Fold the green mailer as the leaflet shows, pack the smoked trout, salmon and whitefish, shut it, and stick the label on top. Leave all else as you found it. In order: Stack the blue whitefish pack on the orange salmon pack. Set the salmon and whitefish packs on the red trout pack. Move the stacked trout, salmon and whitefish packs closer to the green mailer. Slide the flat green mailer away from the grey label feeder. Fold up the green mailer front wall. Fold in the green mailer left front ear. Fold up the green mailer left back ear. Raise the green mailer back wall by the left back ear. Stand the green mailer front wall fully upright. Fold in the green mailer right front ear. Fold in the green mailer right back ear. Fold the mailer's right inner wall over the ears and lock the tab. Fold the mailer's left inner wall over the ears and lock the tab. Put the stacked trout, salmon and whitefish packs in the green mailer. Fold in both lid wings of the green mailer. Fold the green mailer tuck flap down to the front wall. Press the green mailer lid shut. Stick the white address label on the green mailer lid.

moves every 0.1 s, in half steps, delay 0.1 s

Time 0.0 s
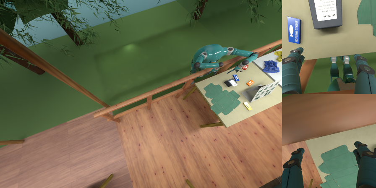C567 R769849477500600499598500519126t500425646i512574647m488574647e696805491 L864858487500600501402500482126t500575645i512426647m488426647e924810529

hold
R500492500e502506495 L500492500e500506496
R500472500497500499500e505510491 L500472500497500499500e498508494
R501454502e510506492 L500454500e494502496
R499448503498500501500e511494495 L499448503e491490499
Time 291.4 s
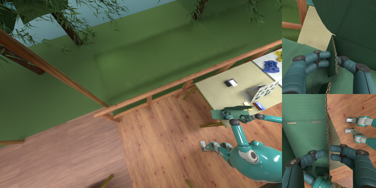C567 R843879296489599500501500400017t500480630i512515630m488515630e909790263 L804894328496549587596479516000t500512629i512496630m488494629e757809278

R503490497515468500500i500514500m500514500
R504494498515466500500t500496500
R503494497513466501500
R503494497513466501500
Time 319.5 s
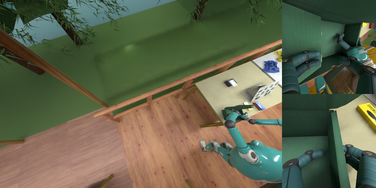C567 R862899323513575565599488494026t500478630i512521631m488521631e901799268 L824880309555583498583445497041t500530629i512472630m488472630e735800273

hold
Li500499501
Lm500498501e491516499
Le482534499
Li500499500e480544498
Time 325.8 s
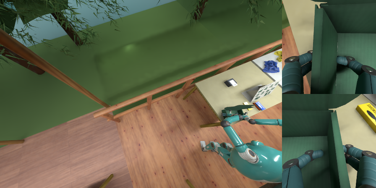C567 R862899323513575565599488494026t500478630i512521631m488521631e901799268 L804902319488593534599514496018t500522628i512486629m488487629e743827275

L503498501i500511497m500510497
Lt500490496i500511497m500510497
L506498500t500490496i500511497m500510497
Lt500490495i500511496m500510496
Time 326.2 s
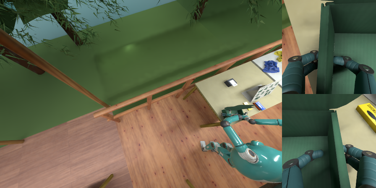C567 R862899323513575565599488494026t500478630i512521631m488521631e901799268 L803902319488593534599514497005t500515628i512492629m488493628e742827275

L508500499t500490495i500511496m500510496
L506500500i500512495m500511495
Lt500489494
L506500498
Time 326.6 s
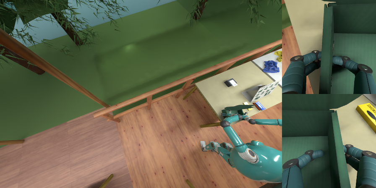C567 R862899323513575565599488494026t500478630i512521631m488521631e901799268 L803902319488593534599514497004t500515629i512493630m488494630e742827275

hold
L504502500
hold
L504500500500500500500
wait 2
L503502501506502500500t500492495i500508496m500507497
L501502502513504501500t500494496i500506497m500505498
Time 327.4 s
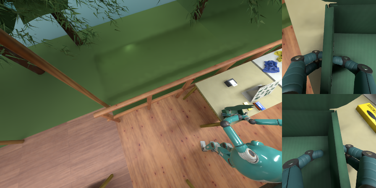C567 R862899323513575565599488494026t500478630i512521631m488521631e901799268 L803902319489593536599513497004t500515629i512493630m488494630e741827275

L501502502522506502500t500495497i500505498m500504499
L501502502530506500500t500496498i500504498m500503499
L501502502529504497500t500497498m500502500
L500506500526504496500i500504497
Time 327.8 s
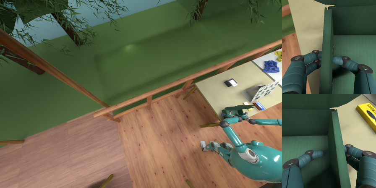C567 R862898322513575565599488494026t500478630i512521631m488521631e901799268 L803900320490585552599513496006t500515629i512492631m488493630e739828274

L500512500526504496500t500498499m500502500
L500514500526504496500i500504497m500503498
L498516496523504497500m500503498
hold
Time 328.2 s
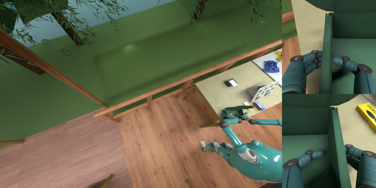C567 R862898322513575565599488494025t500478630i512521631m488521631e901799268 L803900321492581557599512497006t500515629i512491632m488492631e738828273

Li500505497
L498518496t500499499
Li500503498m500502499
L499516498517506499500t500499500i500501500m500501500
L497516499519506499500t500501500i500499500m500499500
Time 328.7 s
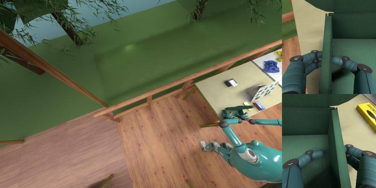C567 R862899322513575565599488494026t500478630i512521631m488521631e901799268 L803900321492581558599512496007t500514628i512490633m488491631e738829273

L498516501520504501500t500503500i500498500m500498500
L497516499520504501500t500504500i500497499m500497499
L496516500t500505500i500497499m500497499
L496518500515502500500t500508501i500489498m500488499
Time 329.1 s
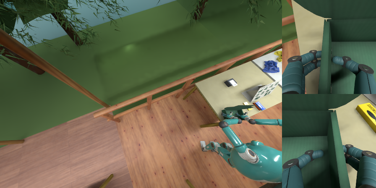C567 R862899323513575565599488494026t500478630i512521631m488521631e901799268 L804899322493579561599512496014t500518629i512486632m488488631e738829273

L496520500515502500500t500504501i500490498
L494522502i500494499m500493500
L494524502
L493528505512500502500i500501500
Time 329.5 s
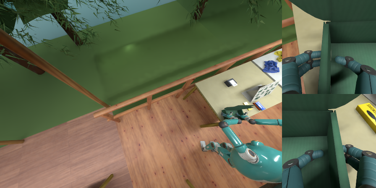C567 R862899323513575565599488494026t500478630i512521631m488521631e901799268 L804899322494577563599512495027t500522629i512478631m488479631e738829273

L494532507
L492534508
hold
hold
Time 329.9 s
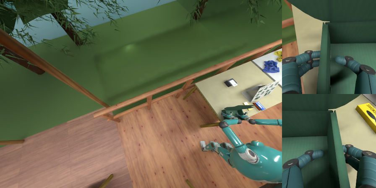C567 R862899323513575565599488494026t500478630i512521631m488521631e901799268 L804899323494577564599512495026t500522629i512479631m488479631e738829273

R507508501504496500500 L492526506
R512506504504494500500 L490520506
R509506527504492500500 L484518519512492502500
R500506552504488500500 L479518533512488502500
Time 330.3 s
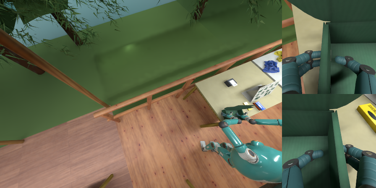C567 R862899324512575565599487496026t500478630i512521631m488521631e901799268 L804899323493577564599512497026t500522629i512479631m488479631e738830273

R492506566505484502500 L476520542509486501500
R488508570503482503500e507528501 L475522545508486499500
R485508569501482502500e505530502 L473522544506488500500
R485508569501484502500e492524506 L474522543506488500500
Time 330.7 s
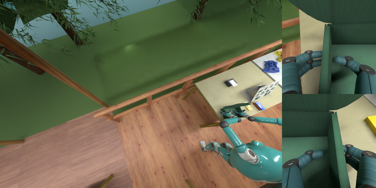C567 R859898337505574567599487506026t500478630i512521631m488521631e900802269 L801898330486576564599512507026t500522629i512479631m488479631e741830274

R485510569503484503500e482520508 L474522543506488500500
R486510571503484503500e477520507 L474522543504488500500
R486510571501484502500e479528507 L473522544504486500500
R484512571501484502500e483540505 L473522544505486502500
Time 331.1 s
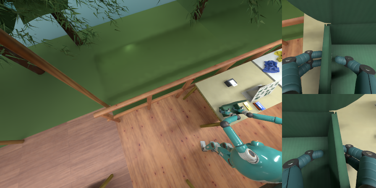C567 R855898350499574567598487516026t500478630i512521631m488521631e894805270 L798898337479576562598512518026t500522629i512479631m488479631e744831275

R484512571501484502500e483546505 L472522542505488502500
R486512571502484504500e483550505 L472522542504488500500
R487512573502484504500e474554504 L473522544504488500500
R490512569503484503500 L474522541507488501500
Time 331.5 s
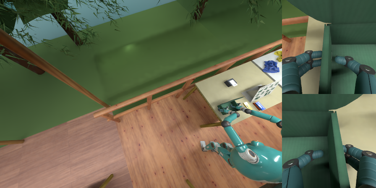C567 R851898363492575566596487526026t500478630i512521631m488521631e888814271 L795898344473576560595513527026t500522629i512479631m488479631e748831275

R496512547 L477522529
R503512523 L483522516504498500500
R506512510502496504500
L484522509
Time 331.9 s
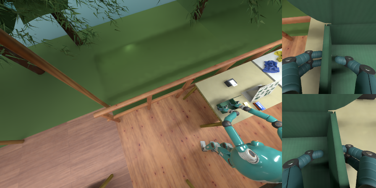C567 R849898368490574566595486529026t500478630i512521631m488521631e885818272 L794898347471575559594512531026t500522629i512479631m488479631e750832276

hold
R509508507498496505500t500496500i500504500m500504500 L485518506503502501500t500504500i500496500m500497500
R514486497485498506500t500488501i500512501m500512501 L491496495494500490500
R519458488473498509500t500485507i500520512m500520512 L498468484485500478500i500497500m500497500
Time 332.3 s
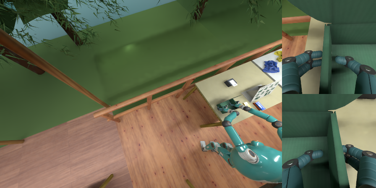C567 R850898367491577563595488528033t500474630i512525631m488525631e886818272 L793898346472578556594511531031t500525630i512476631m488477631e749831276

R517430478467496509500t500477515i500524515m500524515 L506438474479500474500
R510428468463496504500t500482513 L512426467473500476500
R510430468461498499500t500488508i500509505m500509505 L510430468467498479500
R511434469462498496500t500495503i500503502 L507434469465500484500t500498499
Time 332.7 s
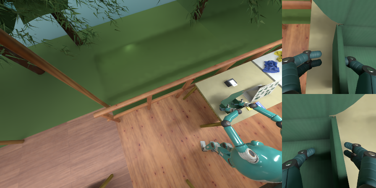C567 R853882360489591539595498530081t500451646i512549646m488549646e890811271 L796882339488592537595500531035t500528630i512475631m488475631e742823275

R523440460465498495500 L502440469469510489500t500497499
R537450448469500493500t500499499 L496448469477520492500
R560468436479504496500 L489464472488530496500t500496499
R583490429487506499500t500499500 L476478478497536497500
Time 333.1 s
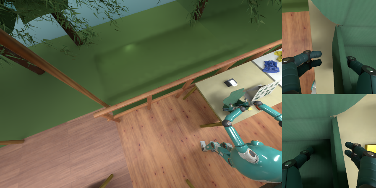C567 R857873350494597524596498528083t500449645i512550647m488549646e893802270 L798873333495597525598500518037t500529631i512475631m488475631e740816275

R601502426487506501500 L466486480501538497500t500494498
R584502420488506507500e602464458 L477484477503542492500t500497499
R576502421491506504500e588464455 L484484476502542495500t500499500
R574502422492506501500t500501500 L485484478503540497500t500501500
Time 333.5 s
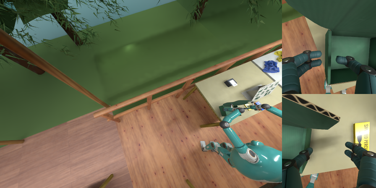C567 R877873334496598519597500523083t500449646i512550647m488549646e915793261 L792869329504596526599498490032t500524629i512475631m488475631e729814271

R577508423491508499500 L485488478502538499500
R575502426492508501500 L487482479504538498500t500501500
R575504424492508501500 L487484479501540497500e466486480
R577504423493508499500 L485484478501540497500
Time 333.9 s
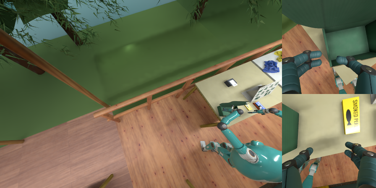C567 R893874318496599514599501517083t500449646i512550647m488549646e931789249 L789865324513596526592498462033t500525629i512475631m488475631e720813267

R575502426493508499500 L483482481502538499500
R575502426491508499500e552490437 L485484478502538499500
R575504426491508499500 L485484480502538499500
R575502426493508499500 L483486481502538499500
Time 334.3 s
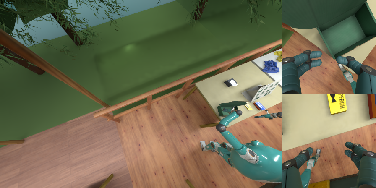C567 R910875301498600509599501511083t500449646i512550647m488549646e943787235 L786861320521595522578498437033t500525629i512475631m488475631e714811262

R575502426493508499500 L485484480502540499500
R575502426493508499500 L485482478502540499500
R575504424493508499500 L485484478502538499500
R575504426492508497500 L485484480502538499500
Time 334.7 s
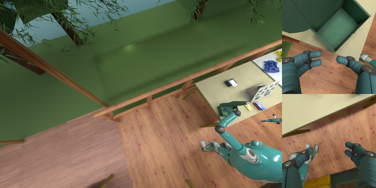C567 R926875285499600505600501505083t500449646i512550647m488549646e953788217 L783857315527595517556499417033t500525629i512475631m488475631e709810258

R575504426493508499500 L485484480502540499500
R571502430493508499500 L485482480502540499500
R545502456 L485484480502538499500
L486484482501536497500
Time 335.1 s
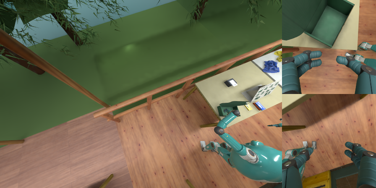C567 R940876271500600501600500499083t500449646i512550647m488549646e957791202 L780853310533594509527500404033t500525629i512475631m488475631e706809256

L489492489499522498500
L497498497500508500500
R500500500
hold
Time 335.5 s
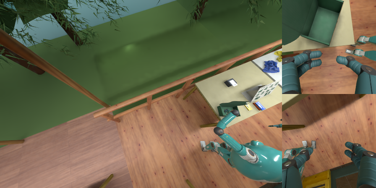C567 R940876271500600500600500500083t500449646i512550647m488549646e957791203 L779852309534594507520500402033t500525629i512475631m488475631e705809255

hold
hold
R500500500
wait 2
B501499501
B503495505
R500500500 B507489511
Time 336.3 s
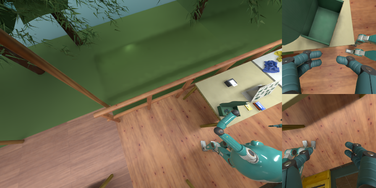C567 R940875272500600500600500500083t500449646i512550647m488549646e958791204 L779852309534594507521500402033t500525629i512475631m488475631e706809255

B511484517
L503500503 B515479522
B518475526
B521471530
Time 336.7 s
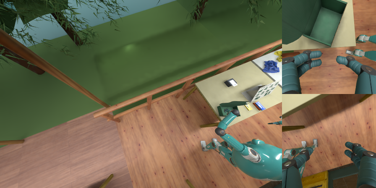C567 R943875285500600500600500506083t500449646i512550647m488549646e965791217 L780852312533594509527500404033t500525629i512475631m488475631e710809253

B523468534
B525466536
B526464538
B526464538
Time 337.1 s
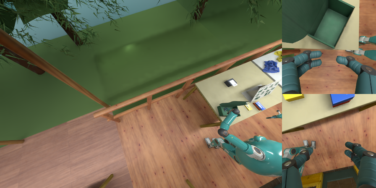C567 R946875307500600500599500517083t500449646i512550647m488549646e975791243 L781852317532594513537500407033t500525629i512475631m488475631e718809251

B525465538
B524466536
B523468534
B521470531
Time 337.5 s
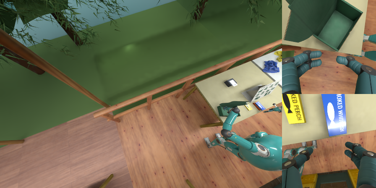C567 R946876333500600500596500529083t500449646i512550647m488549646e982791269 L781852322530594516548500412033t500525629i512475631m488475631e726809249

B519474527
B516478523
B512483518
B508488513
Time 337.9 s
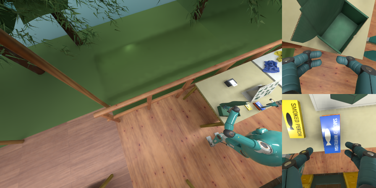C567 R946876345500600500594500534083t500449646i512550647m488549646e985791287 L781852326529594518553500415033t500525629i512475631m488475631e731809249

B504494507
hold
hold
hold
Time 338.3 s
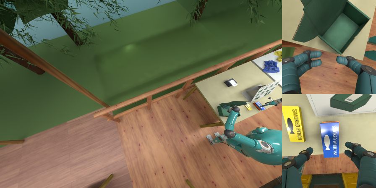C567 R945875347500600500594500535083t500449646i512550647m488549646e986791290 L781852325529594518554500416033t500525629i512475631m488475631e732809248

hold
hold
R505534511500498500500t500502500i500499500m500498500 L530518488500514504500t500499500i500501500m500501500
R506564519t500505500i500496500m500496500 L559536476497528510500t500497499i500502499m500503499
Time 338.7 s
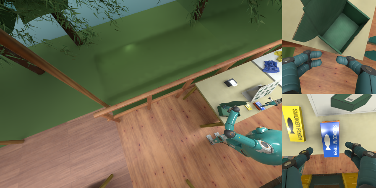C567 R945878348500600500593500536083t500449645i512550647m488549646e985791291 L783853324528594517551501414033t500525629i512475631m488475631e732809249

R507570517t500501500i500499500m500498500 L574546474496532512500t500499500i500501500m500501500
R504556509500498500500t500504500i500496500m500496500 L574544474496534512500t500498499i500502499m500502499
R501548502t500499500i500499500m500499500 L572544470497534510500t500498500i500502500m500502500
R500544500t500503500i500496500m500496500 L572542470497534510500t500499500i500501500m500501500
